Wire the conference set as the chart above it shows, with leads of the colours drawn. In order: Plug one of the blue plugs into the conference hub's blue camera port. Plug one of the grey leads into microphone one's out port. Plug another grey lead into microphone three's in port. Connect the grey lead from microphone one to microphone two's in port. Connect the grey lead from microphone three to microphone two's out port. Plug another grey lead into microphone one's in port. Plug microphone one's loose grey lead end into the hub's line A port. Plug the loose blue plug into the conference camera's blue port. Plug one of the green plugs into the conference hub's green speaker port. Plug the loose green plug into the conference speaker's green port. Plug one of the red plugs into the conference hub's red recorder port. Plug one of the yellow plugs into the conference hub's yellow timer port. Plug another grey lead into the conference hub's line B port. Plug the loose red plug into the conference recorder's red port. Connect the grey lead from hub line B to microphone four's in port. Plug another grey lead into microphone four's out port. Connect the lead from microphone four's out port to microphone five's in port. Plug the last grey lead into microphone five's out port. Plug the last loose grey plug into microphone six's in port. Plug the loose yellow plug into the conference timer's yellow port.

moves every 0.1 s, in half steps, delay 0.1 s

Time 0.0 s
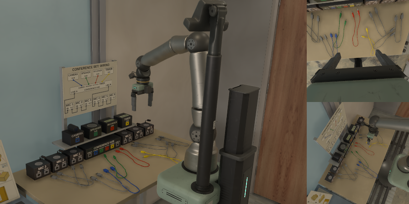C516 R490626654500600500565500576110e547534592

hold
B500505500
B500518500
B500531500
B500536500
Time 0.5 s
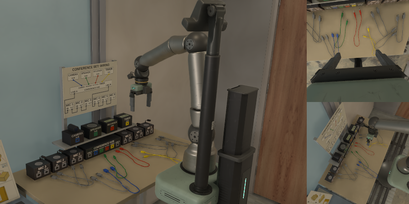C516 R487626650500600500565500576110e545534590

B500529500
B500513500
hold
hold
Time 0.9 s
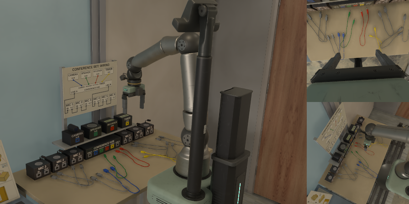C516 R480626642500600500565500576110e537534581

hold
hold
hold
R506480494503500503500
R514458488506500506500
